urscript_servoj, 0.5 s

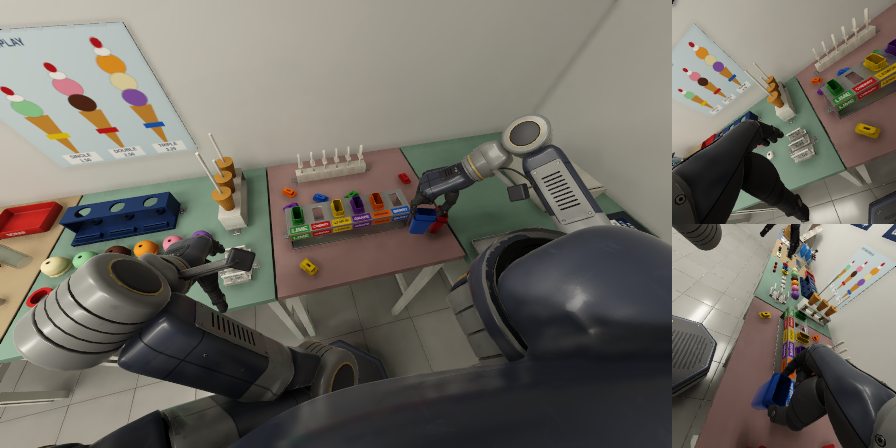R joints 97 69 -73 102 105 -92 -59, 344 -363 977, 0 0 -100, 43 90 0, 27, tips 15 16 124, 15 74 125, 7 43 67, -9 40 60, -21 39 54. L joints -77 50 49 142 -59 -115 -28, 327 117 1025, 0 0 -100, -100 0 0, 96, tips 15 12 123, 21 -106 124, 4 -106 125, -13 -107 122, -28 -104 102. Torso joints 571. Base. Camera 99 -28 1421, 54 -20 -82, -36 -93 0
servoj([1.6922, 1.2030, -1.2785, 1.7834, 1.8299, -1.6096, -1.0276]) # right
rq_move(182) # right
set_thumb([0.015, 0.016, 0.124]) # right
set_index([0.015, 0.074, 0.125]) # right
set_middle([0.007, 0.043, 0.067]) # right
set_ring([-0.009, 0.040, 0.060]) # right
set_little([-0.021, 0.039, 0.054]) # right
servoj([-1.3514, 0.8645, 0.8545, 2.4757, -1.0382, -2.0095, -0.4931]) # left
rq_move(0) # left
set_thumb([0.015, 0.012, 0.123]) # left
set_index([0.021, -0.106, 0.124]) # left
set_middle([0.004, -0.106, 0.125]) # left
set_ring([-0.013, -0.107, 0.122]) # left
set_little([-0.028, -0.104, 0.102]) # left
set_torso([0.571])
set_base([0.000, 0.000, 0.0000])

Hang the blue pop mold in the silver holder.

servoj([1.6474, 1.2958, -1.2485, 1.8860, 1.6308, -1.3624, -0.3792]) # right
rq_move(221) # right
set_thumb([0.016, 0.033, 0.121]) # right
set_index([0.017, 0.057, 0.121]) # right
set_middle([0.007, 0.044, 0.064]) # right
set_ring([-0.010, 0.040, 0.057]) # right
set_little([-0.021, 0.040, 0.052]) # right
servoj([-1.3509, 0.8653, 0.8540, 2.4756, -1.0388, -2.0097, -0.4939]) # left
set_base([0.000, 0.000, 0.0001])
